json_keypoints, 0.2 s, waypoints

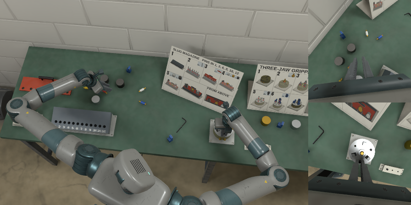R 581 -224 99, 0 0 -100, 44 -90 0, 9. L 532 474 121, 36 -21 -91, -50 -86 0, 19. Base. Camera -92 -252 1846, 35 23 -91, 46 -89 -5
{"right": {"points": [580.8, -224.5, 218.7, 574.4, -211.4, 98.7, 587.0, -237.3, 98.6]}, "left": {"points": [488.9, 499.8, 230.3, 522.6, 457.3, 121.5, 542.4, 491.3, 121.5]}, "base": [0.0, 0.0, 0.000]}

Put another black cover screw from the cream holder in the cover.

{"right": {"points": [581.1, -224.4, 211.9, 576.7, -215.2, 91.9, 585.4, -233.2, 91.9]}, "left": {"points": [489.0, 499.6, 230.3, 522.6, 457.3, 121.5, 542.4, 491.2, 121.5]}}
